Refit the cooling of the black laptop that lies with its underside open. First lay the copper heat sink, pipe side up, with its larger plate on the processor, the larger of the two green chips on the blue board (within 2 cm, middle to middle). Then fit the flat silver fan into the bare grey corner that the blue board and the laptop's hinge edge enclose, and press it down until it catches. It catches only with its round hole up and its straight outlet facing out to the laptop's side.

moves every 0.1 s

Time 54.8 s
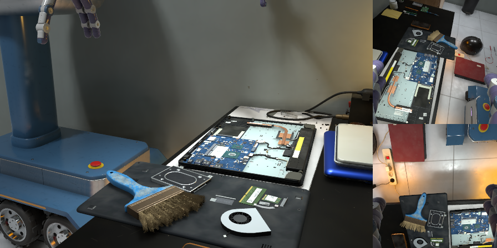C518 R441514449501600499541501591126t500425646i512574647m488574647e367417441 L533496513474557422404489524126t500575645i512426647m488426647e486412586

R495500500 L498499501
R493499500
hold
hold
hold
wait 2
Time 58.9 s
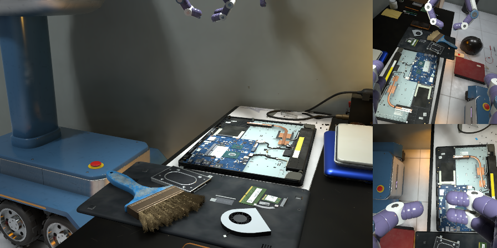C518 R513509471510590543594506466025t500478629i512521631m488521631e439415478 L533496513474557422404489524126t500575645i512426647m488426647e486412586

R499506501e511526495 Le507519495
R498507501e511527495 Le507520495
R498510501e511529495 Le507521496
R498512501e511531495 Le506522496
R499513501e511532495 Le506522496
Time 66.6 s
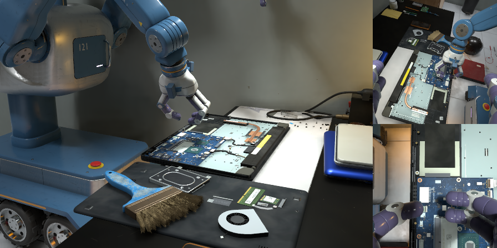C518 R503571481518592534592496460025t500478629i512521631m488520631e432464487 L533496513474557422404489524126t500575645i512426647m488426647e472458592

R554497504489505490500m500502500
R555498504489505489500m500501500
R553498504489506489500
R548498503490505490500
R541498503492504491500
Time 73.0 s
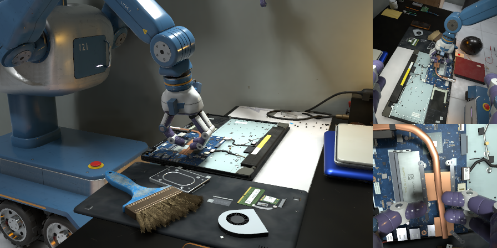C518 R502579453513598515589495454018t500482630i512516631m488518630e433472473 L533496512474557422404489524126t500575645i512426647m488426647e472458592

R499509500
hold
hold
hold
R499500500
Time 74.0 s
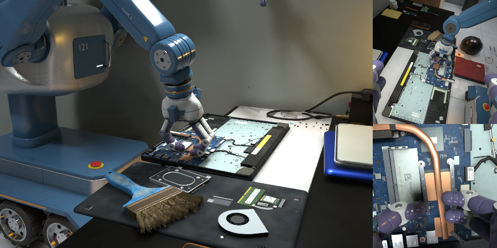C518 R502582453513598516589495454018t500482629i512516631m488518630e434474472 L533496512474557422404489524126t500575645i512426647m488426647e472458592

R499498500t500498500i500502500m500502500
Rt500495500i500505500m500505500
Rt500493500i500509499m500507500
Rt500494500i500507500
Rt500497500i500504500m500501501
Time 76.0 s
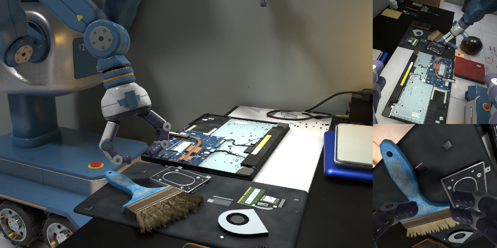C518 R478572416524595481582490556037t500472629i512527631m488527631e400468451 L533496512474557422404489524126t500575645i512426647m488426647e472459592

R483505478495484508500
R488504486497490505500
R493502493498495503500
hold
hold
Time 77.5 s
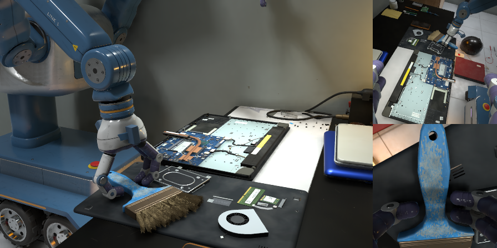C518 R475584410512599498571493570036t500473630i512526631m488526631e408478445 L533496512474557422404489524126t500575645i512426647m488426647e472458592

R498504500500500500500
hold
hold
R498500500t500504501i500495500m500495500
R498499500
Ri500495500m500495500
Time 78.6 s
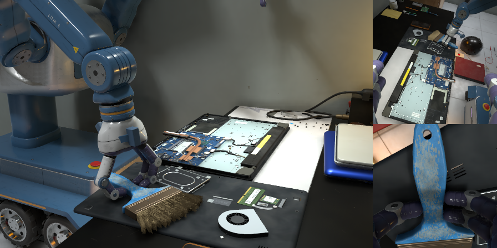C518 R475585410512599498571493570023t500477630i512518631m488517631e409479445 L533496512474557422404489524126t500575645i512426647m488426647e472459592

Rt500510494i500491495m500492495
Rt500516492i500488494m500489493
R498498500t500512494i500491496m500491495
R497492500t500514494i500489496m500490495
R496487498m500489495
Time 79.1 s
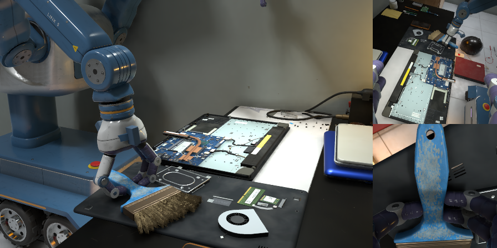C518 R475583410512599498571493570021t500479629i512518630m488516631e408479445 L533496512474557422404489524126t500575645i512426647m488426647e472459592

R493484490t500514493i500488495
R490484481
R486490471t500515492i500487494m500487493
R482497465
R481502463
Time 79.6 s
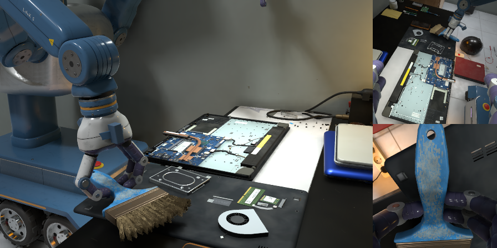C518 R469579396512599499571492570021t500479629i512518630m488516631e403481441 L533496512474557422404489524126t500575645i512426647m488426647e472458592

R481501463
R482500465
R483500468
R487501476
R491500485
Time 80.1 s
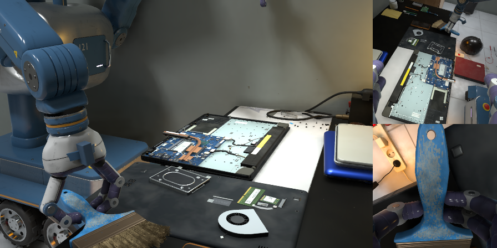C518 R462580380512599499571492570021t500479629i512518630m488516631e401489436 L533496512474557422404489524126t500575645i512426647m488426647e472458592

R495498494
hold
hold
hold
R498503501
R498507501
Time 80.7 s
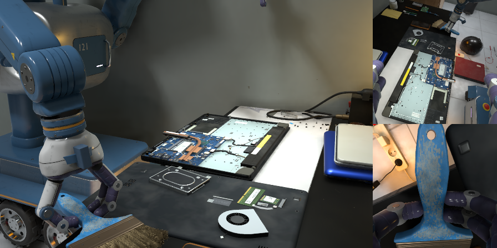C518 R462582379512599498571493570021t500479629i512518630m488516631e402490436 L533496512474557422404489524126t500575645i512426647m488426647e472458592

R498509501
R498509501
R497507502
R497505502
hold
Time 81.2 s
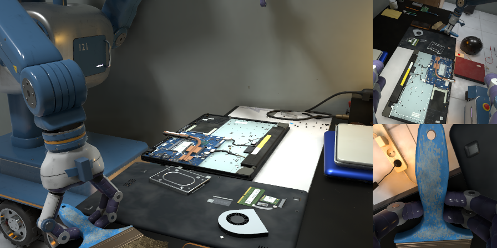C518 R462586379512599498571493570021t500479629i512518630m488516631e403492435 L533496512474557422404489524126t500575645i512426647m488426647e472458592

hold
hold
R498499501
R498500501
R498500502
hold
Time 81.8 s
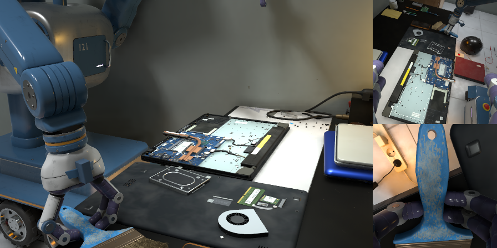C518 R462587379512599498571493570021t500479629i512518631m488516631e403493435 L533496512474557422404489524126t500575645i512426647m488426647e472458592

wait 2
Rt500508496i500493497m500493496
Rt500500501i500499500m500499500
Rt500498500i500502500m500502500
Rt500496500i500504500m500504500
Rt500492500i500508499m500510499
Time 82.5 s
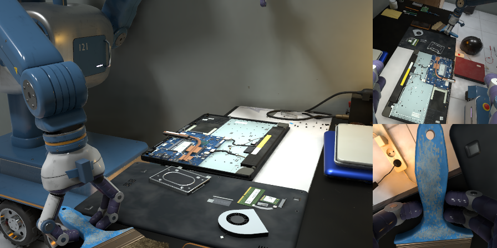C518 R462587379512599498571493570027t500476630i512521631m488519631e403493435 L533496512474557422404489524126t500575645i512426647m488426647e472458592

Rt500493500
hold
Rm500502500
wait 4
Rt500501500
hold
hold
Rt500501500
hold
hold
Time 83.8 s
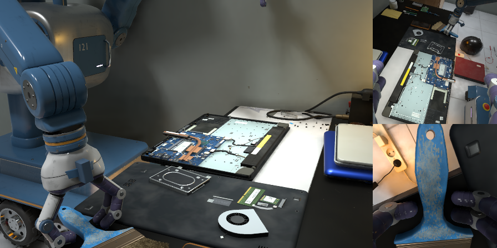C518 R462587379512599498571493570038t500471629i512527630m488526631e403493435 L533496512474557422404489524126t500575645i512426647m488426647e472458592

R498492501
R498485501
R500477501t500501500
R504473501498500499500
R520475501494500497500
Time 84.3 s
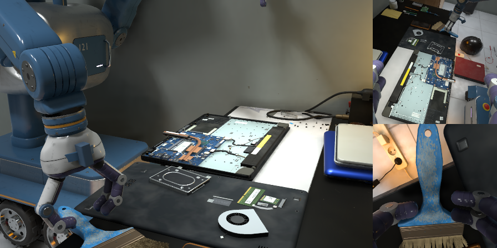C518 R463579379513599497571493570038t500472629i512527630m488526631e402489436 L533496512474557422404489524126t500575645i512426647m488426647e472458592

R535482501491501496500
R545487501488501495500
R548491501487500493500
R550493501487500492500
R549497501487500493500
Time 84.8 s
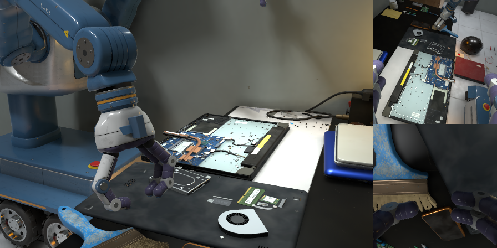C518 R486572378522595477571500570037t500472629i512527630m488526631e416487443 L533496513474557422404489524126t500575645i512426647m488426647e472458592

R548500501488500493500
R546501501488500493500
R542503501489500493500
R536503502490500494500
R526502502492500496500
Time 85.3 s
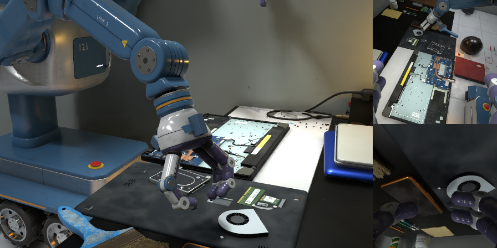C518 R510573377531586460572507570037t500472629i512527630m488526631e431494451 L533496512474557422404489524126t500575645i512426647m488426647e472458592

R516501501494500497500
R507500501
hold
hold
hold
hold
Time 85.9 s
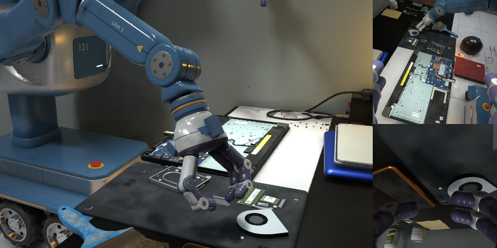C518 R516574377533583456572508569037t500472629i512527630m488526631e434496452 L533496512474557422404489524126t500575645i512426647m488426647e472458592

hold
R502502501499501498500
R508505500497501497500
R515508499495500496500
R518510498495499495500
R514511499496500496500
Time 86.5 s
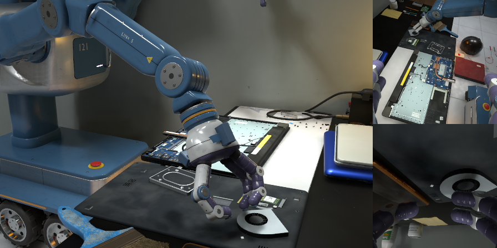C518 R522577376538579451572508569037t500472629i512527630m488526631e438503453 L533496513474557422404489524126t500575645i512426647m488426647e472458592

R507510501497500498500
R502508502
R498506502
R496504503
Ri500500501
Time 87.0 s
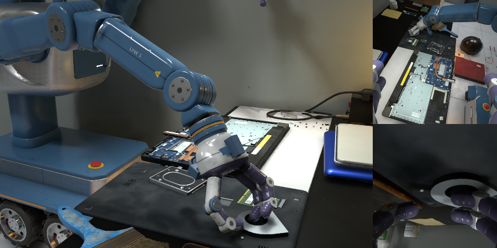C518 R526581375539577450572508569037t500472629i512526629m488526631e441509454 L533496513474557422404489524126t500575645i512426647m488426647e472458592

hold
Ri500501502
hold
R493501502
R490500502i500502502
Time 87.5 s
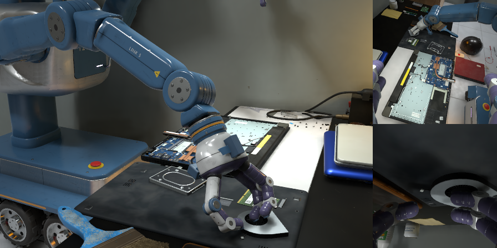C518 R525581376540577450572508569037t500472629i512526630m488526631e441508454 L533496513474557422404489524126t500575645i512426647m488426647e472458592

R485500503501500501500
R481500503502500502500i500501502
R476500503503501503500
R473501503504501505500
R471502504504501505500
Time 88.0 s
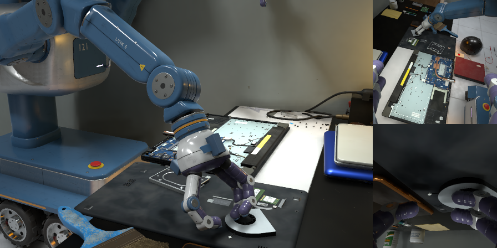C518 R516580376536581453572507569038t500472629i512528632m488526631e436501452 L533496513474557422404489524126t500575645i512426647m488426647e472459592

R470502505504500505500
R470502507504500505500i500499500
R470502509503500504500
R469501511503501503500i500499500
R469501512502501503500i500499500
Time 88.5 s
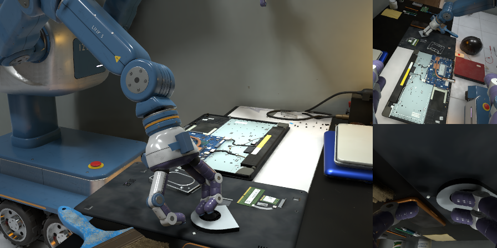C518 R503581380531585458572507569037t500472629i512527631m488526631e427491449 L533496513474557422404489524126t500575645i512426647m488426647e472459592

R469501513502500503500
R469501513502500503500i500499500
R470501513502501503500
R470501514502501503500
R470501514503500503500
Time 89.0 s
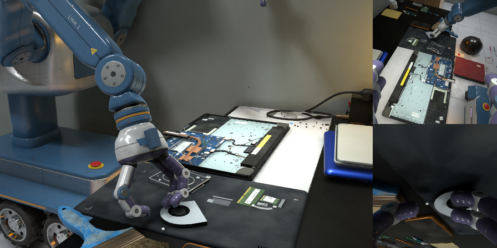C518 R488581387528588461572508569037t500472629i512526630m488526631e416482446 L533496513474557422404489524126t500575645i512426647m488426647e472459592

R470500513503500503500
R475500511502500503500
R481499508
R489493505i500501500
R495487502501501501500
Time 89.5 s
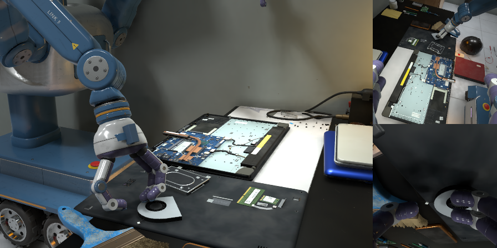C518 R480580390525590464571508569037t500472629i512526631m488526631e405479444 L533496512474557422404489524126t500575645i512426647m488426647e472459592

R502483503503505500500
R506483506506509499500
R511485511510516499500
R514489515514521499500
R515493516515522499500
